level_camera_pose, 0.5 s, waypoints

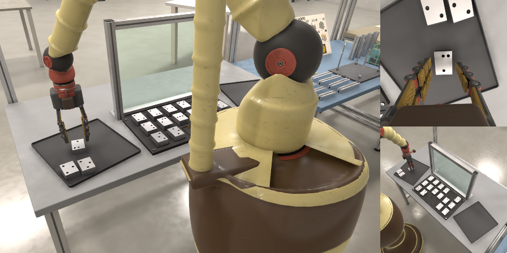R -376 583 841, 1 100 0, -92 1 -39, 52. Base. Camera 648, 2 54 84, 100 -4 0
R406646460501600500408501461052 B500500500

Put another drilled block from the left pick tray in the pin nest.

R406649460501600500408501462052
